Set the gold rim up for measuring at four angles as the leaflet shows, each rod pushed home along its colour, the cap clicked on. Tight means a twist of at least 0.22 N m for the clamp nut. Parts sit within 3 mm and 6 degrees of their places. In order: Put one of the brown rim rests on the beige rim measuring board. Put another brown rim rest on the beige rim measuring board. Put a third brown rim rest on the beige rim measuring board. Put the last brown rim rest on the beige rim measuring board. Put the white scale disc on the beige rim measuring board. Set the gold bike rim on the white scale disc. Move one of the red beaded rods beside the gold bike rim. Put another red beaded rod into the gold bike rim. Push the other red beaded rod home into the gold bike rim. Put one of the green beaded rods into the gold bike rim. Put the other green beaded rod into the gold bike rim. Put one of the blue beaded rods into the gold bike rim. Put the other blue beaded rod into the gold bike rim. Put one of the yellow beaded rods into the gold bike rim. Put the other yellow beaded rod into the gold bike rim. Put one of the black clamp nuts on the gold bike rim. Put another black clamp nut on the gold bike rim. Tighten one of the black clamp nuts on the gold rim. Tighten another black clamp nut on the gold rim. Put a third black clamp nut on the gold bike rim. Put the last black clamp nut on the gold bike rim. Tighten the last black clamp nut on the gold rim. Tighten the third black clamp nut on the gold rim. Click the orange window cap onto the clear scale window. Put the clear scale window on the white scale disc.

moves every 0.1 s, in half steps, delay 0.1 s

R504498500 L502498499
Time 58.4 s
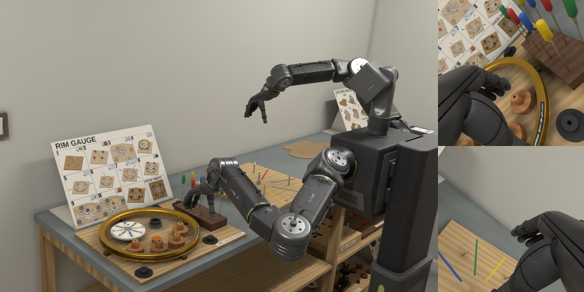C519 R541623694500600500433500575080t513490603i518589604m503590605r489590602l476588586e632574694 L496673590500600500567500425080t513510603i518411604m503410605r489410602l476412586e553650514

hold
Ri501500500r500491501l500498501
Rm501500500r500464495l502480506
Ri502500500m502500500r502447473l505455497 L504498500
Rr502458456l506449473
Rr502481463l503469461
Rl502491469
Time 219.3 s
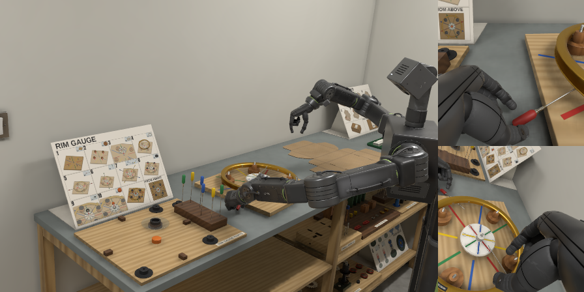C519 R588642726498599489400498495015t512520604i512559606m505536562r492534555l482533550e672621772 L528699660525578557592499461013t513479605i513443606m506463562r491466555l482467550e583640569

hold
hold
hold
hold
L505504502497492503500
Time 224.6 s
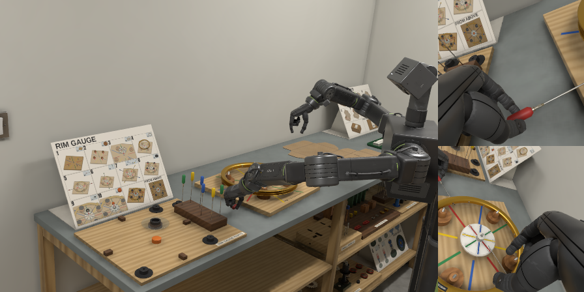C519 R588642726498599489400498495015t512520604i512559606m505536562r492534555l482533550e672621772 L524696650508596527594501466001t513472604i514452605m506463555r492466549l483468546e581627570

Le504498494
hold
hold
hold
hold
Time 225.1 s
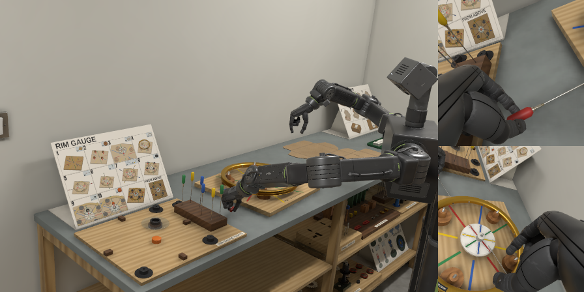C519 R588642726498599489400498495015t512520604i512559606m505536562r492534555l482533550e672621772 L522696645508596527594501466001t513472604i514452605m506463555r492466549l483468546e582626568

L506484498496498501500
L508468499493494503500
L521458498486492503500
L531456496483490505500
L541456494479488506500
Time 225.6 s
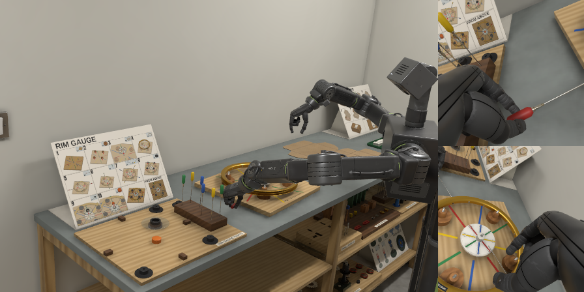C519 R588642726498599489400498495015t512520604i512559606m505536562r492534555l482533550e672621772 L524692645506597523595501468001t513471604i514452605m506463555r492466549l483468546e582624567

L542458492479488506500
L532470494484490504500
L519482494
hold
hold
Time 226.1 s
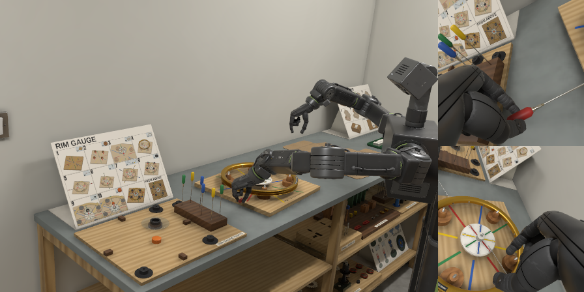C519 R588642726498599489400498495015t512520604i512559606m505536562r492534555l482533550e672621772 L530686643502599513597501474001t513471604i514452605m506463555r492466549l483468546e583619566

hold
L504500511
L508502520
L508512525e491500525
L507520519
L504520509
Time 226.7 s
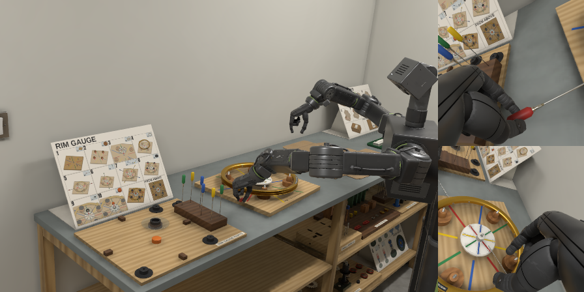C519 R588642726498599489400498495015t512520604i512559606m505536562r492534555l482533550e672621772 L530686646502599512597501475001t513471604i514452605m506463555r492466549l483468546e582619568

L503512503
hold
hold
hold
hold
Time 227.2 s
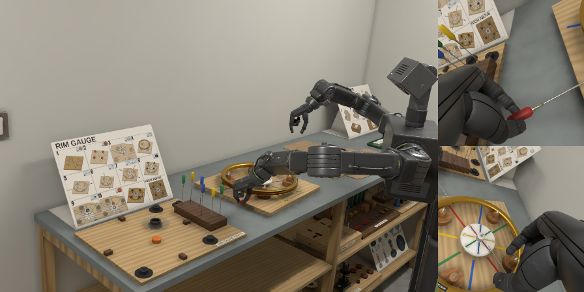C519 R588642726498599489400498495015t512520604i512559606m505536562r492534555l482533550e672621772 L531689647502599512597501475001t513471604i514452605m506463555r492466549l483468546e582619570

hold
hold
L501500497
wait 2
L501496497
L501490497498500501500
L502486499
L502484499
L502482499
L503484501500498500500
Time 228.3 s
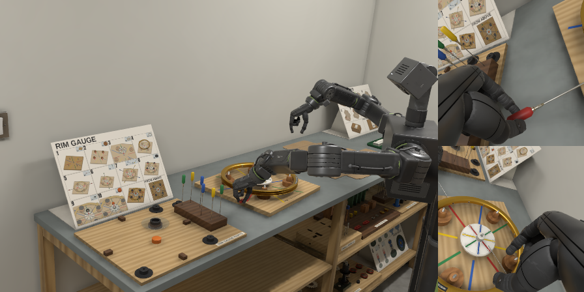C519 R588642726498599489400498495015t512520604i512559606m505536562r492534555l482533550e672621772 L531687647502599512597501475001t513471604i514452605m506463555r492466549l483468546e582619570

L503488503
L505494507
L504498509
L504500509
L504500509
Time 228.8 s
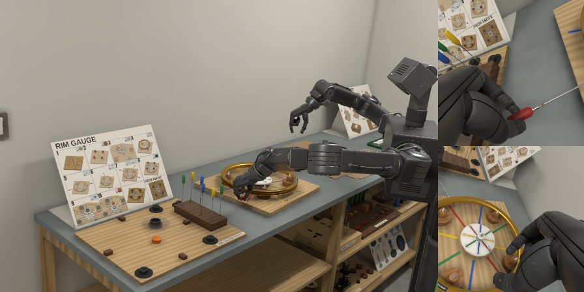C519 R588642726498599489400498495015t512520604i512559606m505536562r492534555l482533550e672621772 L531685648502599512597501475001t513471604i514452605m506463555r492466549l483468546e582618570

L506500510
L506500510
L506500510
hold
hold
